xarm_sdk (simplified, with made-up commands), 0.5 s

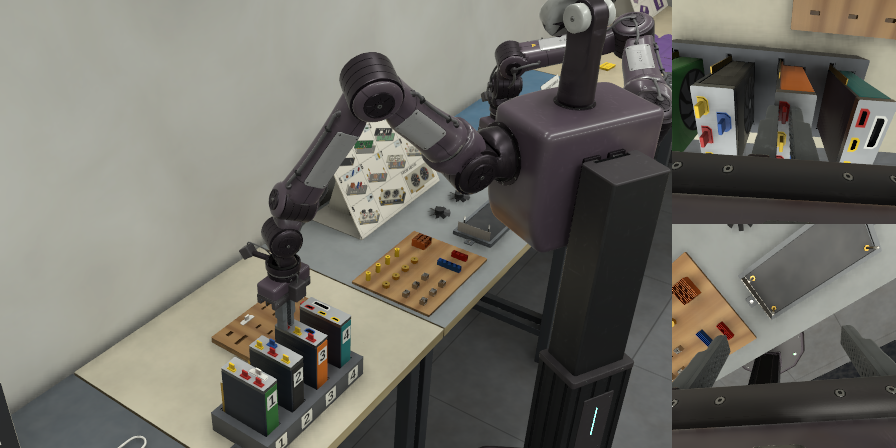R 476 -158 239, 0 0 -100, 0 -100 0, 110. L 149 581 180, 0 0 -100, 47 -88 0, 10. Base. Camera -1051 1032 1221, 77 -36 -53, -42 -91 0
right.set_servo_cartesian([475.6, -157.9, 238.5, 179.9, 0.1, 0.0])
right.set_gripper_position(850)
left.set_servo_cartesian([148.6, 581.1, 180.5, 179.8, 0.1, 28.1])
left.set_gripper_position(80)
base.move(0.0, 0.0, 0.0)

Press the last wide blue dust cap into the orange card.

right.set_servo_cartesian([475.3, -158.2, 238.5, 179.9, 0.1, 0.0])
left.set_servo_cartesian([181.7, 567.8, 206.2, 179.8, 0.1, 38.8])
left.set_gripper_position(76)
base.move(-0.1, 0.1, 0.0)
